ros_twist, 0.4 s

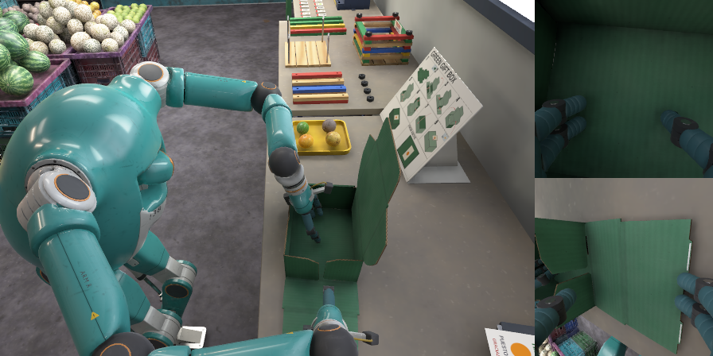R 573 -262 58, 0 67 -74, 1 -74 -67, 97, tips 0 -55 145, 12 59 146, -12 58 146. L 545 40 22, 35 7 -93, 6 -100 -5, 72, tips 0 45 146, 12 -44 146, -12 -45 147. Base. Camera 535 -711 790, -12 77 -63, 99 12 -4

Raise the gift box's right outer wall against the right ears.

right_twist: {linear: {x: -0.002, y: 0.034, z: 0.084}, angular: {x: 0.00, y: 0.00, z: 0.00}}
right_gripper: {position: 0.082}
right_thumb: {thumb_x: 0.000, thumb_y: 0.000, thumb_z: 0.000}
right_index: {index_x: 0.000, index_y: -0.009, index_z: 0.002}
right_middle: {middle_x: 0.000, middle_y: -0.008, middle_z: 0.002}
left_twist: {linear: {x: 0.000, y: 0.000, z: 0.000}, angular: {x: 0.00, y: 0.00, z: 0.00}}
left_gripper: {position: 0.074}
left_thumb: {thumb_x: 0.000, thumb_y: 0.000, thumb_z: 0.000}
left_index: {index_x: 0.000, index_y: 0.000, index_z: 0.000}
left_middle: {middle_x: 0.000, middle_y: 0.000, middle_z: 0.000}
cmd_vel: {linear: {x: 0.000, y: 0.000}, angular: {z: 0.000}}
